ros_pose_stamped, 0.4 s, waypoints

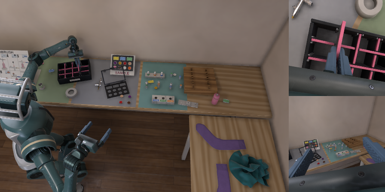R 385 -356 1344, 82 57 -7, 56 -79 24, 110. L 455 458 954, -11 -39 -91, -96 27 0, 5. Base. Camera 335 -959 2424, 25 51 -82, 89 -45 -1
right_pose: {position: {x: 0.3849, y: -0.3561, z: 1.3443}, orientation: {x: -0.667, y: -0.300, z: -0.671, w: 0.123}}
right_gripper: {position: 0.1100}
left_pose: {position: {x: 0.4551, y: 0.4579, z: 0.9538}, orientation: {x: 0.589, y: -0.781, z: 0.125, w: 0.164}}
left_gripper: {position: 0.0050}
base: {forward: 0.0000, left: 0.0000, turn_left: 0.000}

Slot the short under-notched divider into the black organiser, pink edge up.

left_pose: {position: {x: 0.4548, y: 0.4578, z: 0.9445}, orientation: {x: 0.589, y: -0.781, z: 0.124, w: 0.164}}
left_gripper: {position: 0.0000}
base: {forward: 0.0001, left: 0.0000, turn_left: 0.000}
